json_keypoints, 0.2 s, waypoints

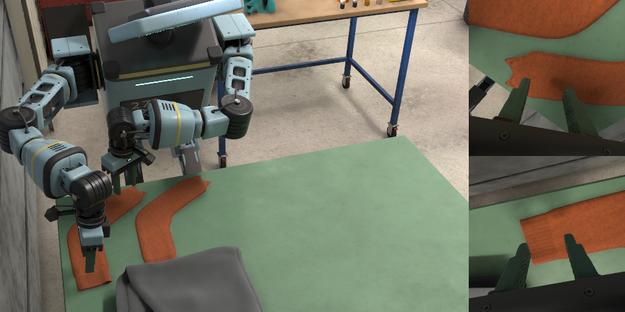R 643 -299 59, 1 -17 -99, -100 -1 -1, 46. L 393 -172 64, -7 -6 -100, 52 -86 1, 44. Base. Camera 1702 -267 1091, -77 24 -59, 30 95 0
{"right": {"points": [641.7, -278.7, 177.3, 675.9, -298.7, 59.4, 610.3, -299.5, 58.7]}, "left": {"points": [401.6, -165.3, 183.5, 409.8, -199.3, 64.3, 376.8, -144.6, 63.6]}, "base": [0.0, 0.0, 0.000]}

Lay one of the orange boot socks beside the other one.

{"right": {"points": [643.0, -281.0, 171.8, 676.2, -301.7, 53.7, 610.6, -301.9, 53.5]}, "left": {"points": [401.6, -169.5, 175.4, 409.7, -204.2, 56.4, 370.8, -153.6, 56.1]}, "base": [0.3, 0.1, 0.000]}
